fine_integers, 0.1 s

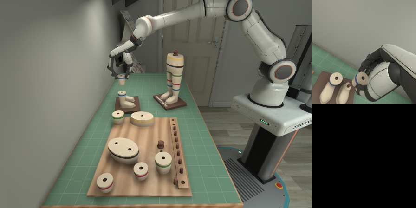R 753 -398 183, 4 -2 -100, 90 -44 5, 35, tips 22 36 176, 34 93 178, 9 93 178, -15 60 80, -31 59 72. Base. Camera 910 464 492, -34 -80 -50, -92 39 1
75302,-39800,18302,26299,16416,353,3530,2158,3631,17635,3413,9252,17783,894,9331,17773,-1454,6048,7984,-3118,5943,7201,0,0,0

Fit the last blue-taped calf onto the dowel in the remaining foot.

75442,-39758,17178,26356,16448,450,2031,2258,5217,17299,3283,8414,17563,871,8563,17528,-1487,6082,7964,-3056,5940,7181,2,14,1
